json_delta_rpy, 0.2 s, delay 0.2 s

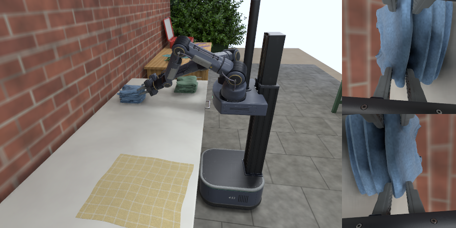R 682 -66 888, 91 4 -41, 41 -2 91, 22. L 685 38 888, 91 -10 -41, -41 2 -91, 22. Base. Camera 227 1448 1457, 15 -88 -46, -99 -15 -3

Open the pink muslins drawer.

{"right": {"position": {"x": -15.8, "y": 0.4, "z": 1.4}, "rotation": {"roll": 0.0, "pitch": 1.6, "yaw": 0.0}}, "left": {"position": {"x": -15.7, "y": 1.0, "z": 1.3}, "rotation": {"roll": 0.0, "pitch": 0.8, "yaw": 0.0}}}
